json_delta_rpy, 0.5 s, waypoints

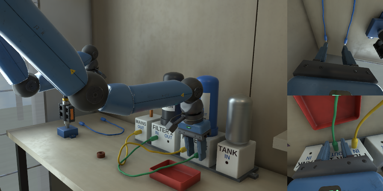R 672 -222 59, 20 4 -98, -17 98 0, 36. L 565 395 159, 16 26 -95, -99 0 -17, 47. Base. Camera 84 -827 410, 52 83 -19, 85 -53 1

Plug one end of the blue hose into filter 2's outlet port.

{"right": {"position": {"x": -27.1, "y": -66.4, "z": 103.6}}, "left": {"position": {"x": 81.4, "y": 53.4, "z": -24.8}, "rotation": {"roll": -3.4, "pitch": 9.4, "yaw": 9.5}}, "base": {"forward": 0.4, "left": -0.1, "turn_left": 0.0}}
